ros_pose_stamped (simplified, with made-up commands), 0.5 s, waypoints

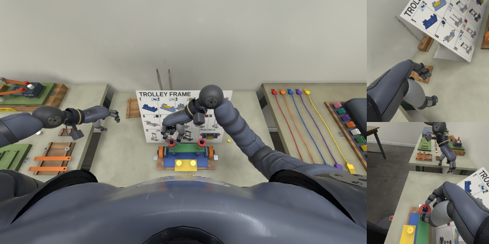R 272 45 224, -49 13 -86, 26 96 -1, 11, tips 15 29 125, 15 65 125, 6 43 74, -10 40 65, -21 39 59. L 380 350 143, 0 0 -100, -76 65 0, 50, tips 15 -14 125, 24 -79 125, 7 -80 125, -10 -40 66, -22 -39 60. Base. Head 0 63. Camera 113 0 691, 45 0 -89, 0 -100 0
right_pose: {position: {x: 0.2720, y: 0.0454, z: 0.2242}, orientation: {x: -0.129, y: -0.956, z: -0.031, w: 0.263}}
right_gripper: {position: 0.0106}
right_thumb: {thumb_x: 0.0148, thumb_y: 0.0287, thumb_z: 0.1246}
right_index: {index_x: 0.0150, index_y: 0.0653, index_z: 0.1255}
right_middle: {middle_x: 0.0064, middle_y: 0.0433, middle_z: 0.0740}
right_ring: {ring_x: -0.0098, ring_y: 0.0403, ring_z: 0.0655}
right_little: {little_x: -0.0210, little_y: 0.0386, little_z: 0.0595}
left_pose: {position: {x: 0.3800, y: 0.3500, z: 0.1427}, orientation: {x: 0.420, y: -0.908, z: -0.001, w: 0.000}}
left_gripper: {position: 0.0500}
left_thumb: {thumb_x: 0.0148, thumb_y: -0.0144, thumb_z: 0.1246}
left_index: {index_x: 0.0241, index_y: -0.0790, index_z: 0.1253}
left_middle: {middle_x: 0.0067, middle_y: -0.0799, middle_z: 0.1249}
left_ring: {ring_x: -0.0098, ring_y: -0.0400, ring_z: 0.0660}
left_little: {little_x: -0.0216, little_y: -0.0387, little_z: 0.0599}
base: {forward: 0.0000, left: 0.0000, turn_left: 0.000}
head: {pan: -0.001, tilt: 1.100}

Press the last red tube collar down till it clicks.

right_pose: {position: {x: 0.2721, y: 0.0453, z: 0.2241}, orientation: {x: -0.129, y: -0.956, z: -0.031, w: 0.263}}
right_gripper: {position: 0.0000}
right_thumb: {thumb_x: 0.0158, thumb_y: 0.0411, thumb_z: 0.1215}
right_index: {index_x: 0.0172, index_y: 0.0517, index_z: 0.1223}
right_middle: {middle_x: 0.0062, middle_y: 0.0435, middle_z: 0.0714}
right_ring: {ring_x: -0.0097, ring_y: 0.0403, ring_z: 0.0631}
right_little: {little_x: -0.0212, little_y: 0.0391, little_z: 0.0568}
left_pose: {position: {x: 0.3801, y: 0.3498, z: 0.1428}, orientation: {x: 0.420, y: -0.908, z: -0.001, w: 0.000}}
left_gripper: {position: 0.0501}
left_thumb: {thumb_x: 0.0147, thumb_y: -0.0145, thumb_z: 0.1247}
left_index: {index_x: 0.0241, index_y: -0.0796, index_z: 0.1252}
left_ring: {ring_x: -0.0099, ring_y: -0.0400, ring_z: 0.0656}
left_little: {little_x: -0.0214, little_y: -0.0387, little_z: 0.0598}
base: {forward: -0.0002, left: 0.0000, turn_left: 0.000}
